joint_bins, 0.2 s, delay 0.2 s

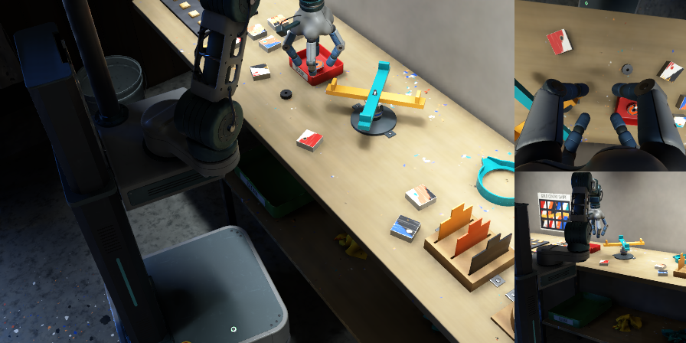R joints 68 -99 19 94 1 67 -30, 466 48 969, 1 0 -100, 50 86 0, 61, tips 0 -40 158, 40 0 157, 0 40 157, -40 0 158. Torso joints 558. Base. Camera -104 -1188 1961, 21 67 -71, 92 -38 -9

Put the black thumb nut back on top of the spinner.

125 116 134 143 126 106 116 97 128 128 128 128 128 128 128 128 128 128 128 128 128 128 128 128
